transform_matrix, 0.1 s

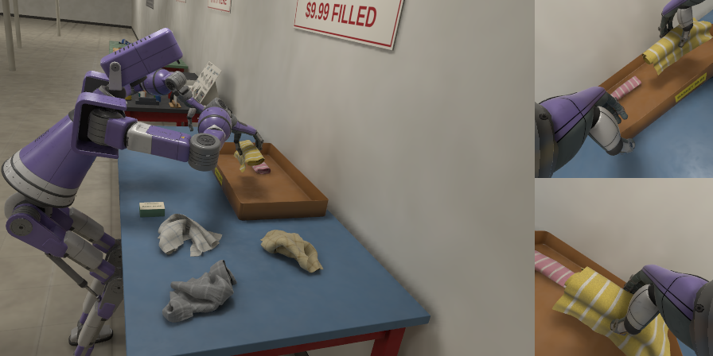R 608 -30 163, 26 3 -97, 97 0 26, 49, tips 16 15 124, 21 80 125, 4 78 125, -13 76 121. L 456 245 163, -1 -7 -100, -99 13 0, 39, tips 15 -20 124, 21 -74 125, 4 -74 125, -13 -74 122. Base. Camera 105 -1541 694, 34 86 -37, 94 -32 12
right matrix: -0.005 0.967 0.256 0.608 1.000 -0.002 0.028 -0.030 0.027 0.256 -0.966 0.163; gripper: 0.049; thumb: 0.016 0.015 0.124; index: 0.021 0.080 0.125; middle: 0.004 0.078 0.125; ring: -0.013 0.076 0.121
left matrix: -0.132 -0.991 -0.012 0.456 -0.989 0.132 -0.067 0.245 0.068 0.003 -0.998 0.163; gripper: 0.039; thumb: 0.015 -0.020 0.124; index: 0.021 -0.074 0.125; middle: 0.004 -0.074 0.125; ring: -0.013 -0.074 0.122
base: 0.000 0.000 0.000

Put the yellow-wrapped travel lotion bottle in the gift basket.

right matrix: -0.005 0.966 0.260 0.610 1.000 -0.002 0.028 -0.030 0.027 0.260 -0.965 0.163; gripper: 0.034; thumb: 0.016 0.034 0.121; index: 0.021 0.069 0.124; middle: 0.005 0.072 0.124; ring: -0.012 0.073 0.121
left index: 0.021 -0.073 0.125; ring: -0.013 -0.073 0.122
